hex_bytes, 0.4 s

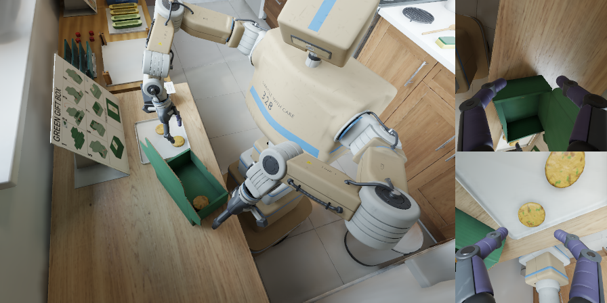R -147 785 628, 21 98 -4, 19 0 98, 71, tips 0 -44 146, 0 44 147. L 51 728 265, -31 95 -7, -71 -28 -64, 76, tips 0 47 146, 0 -46 147. Base. Camera 1608, 6 82 57, 100 -7 0

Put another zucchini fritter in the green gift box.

89780EA0780080080071380080080080080080080080080080080080064F800800800800800800800800800
